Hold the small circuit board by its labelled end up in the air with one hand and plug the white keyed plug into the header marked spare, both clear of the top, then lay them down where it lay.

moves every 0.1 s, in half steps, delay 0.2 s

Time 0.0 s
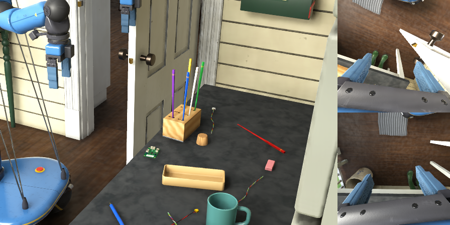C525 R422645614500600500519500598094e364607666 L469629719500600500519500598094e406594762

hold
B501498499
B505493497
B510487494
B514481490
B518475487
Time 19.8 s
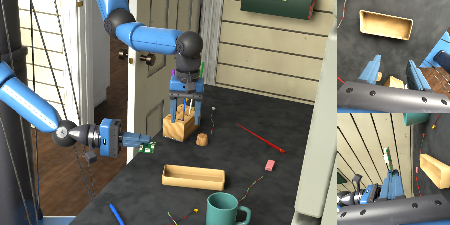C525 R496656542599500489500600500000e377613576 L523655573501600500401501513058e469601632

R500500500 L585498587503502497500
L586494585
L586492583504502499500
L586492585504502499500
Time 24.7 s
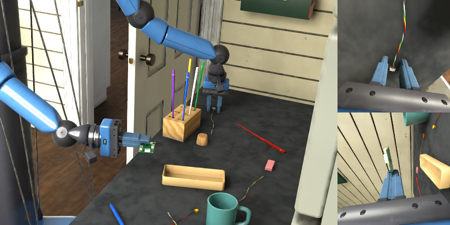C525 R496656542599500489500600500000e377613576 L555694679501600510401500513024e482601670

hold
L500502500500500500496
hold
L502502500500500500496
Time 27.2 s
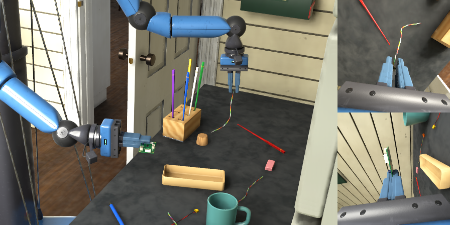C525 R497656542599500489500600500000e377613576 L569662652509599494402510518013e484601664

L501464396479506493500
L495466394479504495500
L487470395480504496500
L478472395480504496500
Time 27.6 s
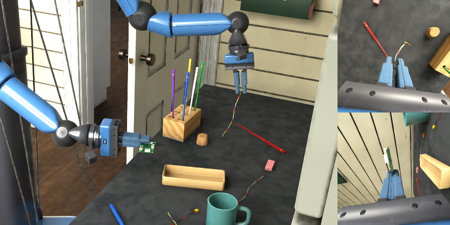C525 R496656542599500489500600500000e377613576 L571654629514597479404518519013e484600658

L470476397478504497500
L463478398478504499500
L457480400478504499500
L454482402480502500500
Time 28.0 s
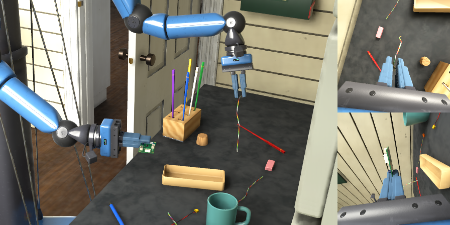C525 R496656542599500489500600500000e377613576 L565648605516592464405523519013e481601653

L450484403479502502500
L445486406477504501500
L441486407477504501500
L436488410479502503500
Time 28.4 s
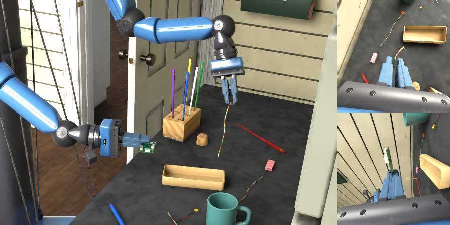C525 R496656542599500489500600500000e377613576 L554644583514585449405526517013e476603648

L434490411478502505500
L433490413476502505500
L431492415476502507500
L428492416475504509500
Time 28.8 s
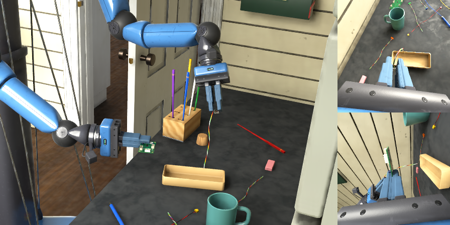C525 R496656542599500489500600500000e377613576 L540642562511576436404526514013e469605646

L426494418475504511500
L426494420475502513500
L424494419472502516500
L423496423467504521500
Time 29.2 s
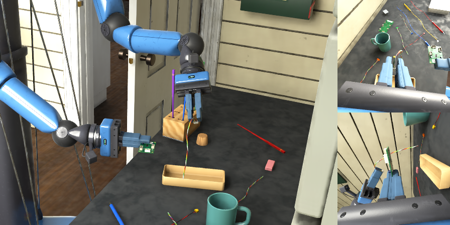C525 R496656542599500489500600500000e377613576 L524640543504563423403521512013e463606644

L430498435461504528500
L439504454456504531500
L440520483456504523500
L441534505461502510500
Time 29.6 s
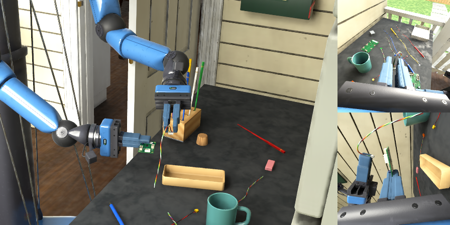C525 R496656542599500489500600500000e377613576 L507640528493540409401506510013e460607641

L452534514472498504500
L465526511484498500500
L481512504492500500500
hold
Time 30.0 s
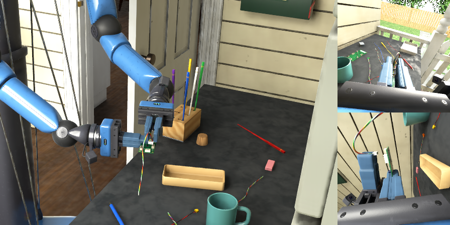C525 R496656542599500489500600500000e377613576 L496646528490516402401500510013e456609644

hold
hold
hold
L500500502
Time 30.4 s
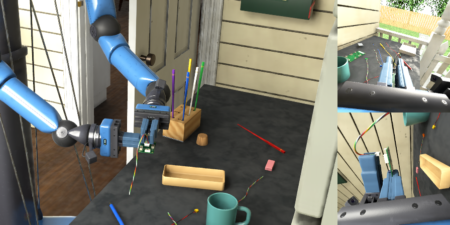C525 R496656542599500489500600500000e377613576 L494647528490513401401500511013e455609644

hold
hold
hold
hold
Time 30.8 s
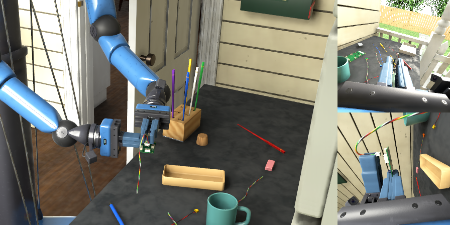C525 R496656542599500489500600500000e377613576 L494647528490513401401500511013e455609644

hold
hold
hold
hold
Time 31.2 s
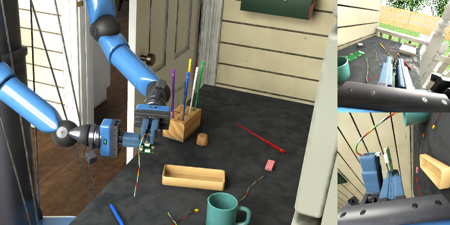C525 R496656542599500489500600500000e377613576 L494647528490513401401500511013e455609644

hold
hold
hold
hold
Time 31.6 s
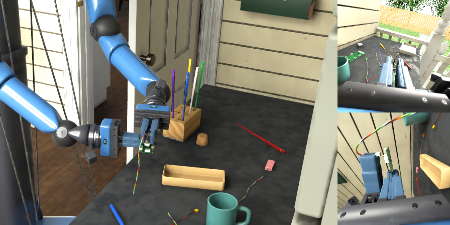C525 R496656542599500489500600500000e377613576 L494647528490513401401500511013e455609644

hold
hold
hold
hold
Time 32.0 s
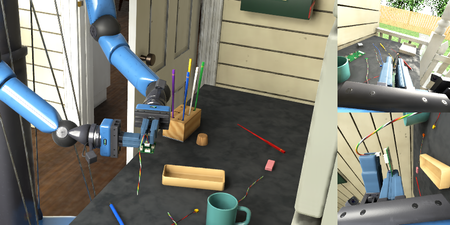C525 R496656542599500489500600500000e377613576 L494647528490513401401500511013e455609644

hold
hold
hold
hold
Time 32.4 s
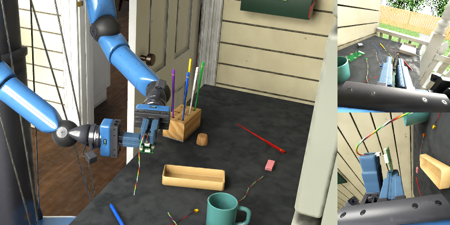C525 R496656542599500489500600500000e377613576 L494647528490513401401500511013e455609644

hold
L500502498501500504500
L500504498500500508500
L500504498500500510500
